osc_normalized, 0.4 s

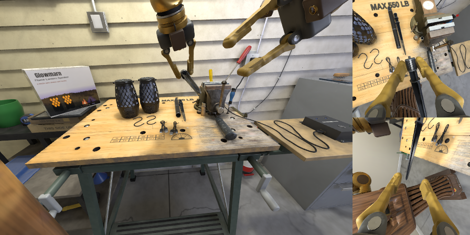R 420 125 252, -53 58 -62, 41 -46 -79, 45. L 478 297 210, 49 10 -86, 65 -70 29, 22. Camera 158 59 251, 68 57 -46, 64 -77 -1

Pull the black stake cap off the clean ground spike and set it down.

[0.000, 0.000, 0.000, 0.000, 0.000, 0.000, 0.10, -0.249, -0.395, 0.025, -0.129, -0.122, -0.039, 1.00]
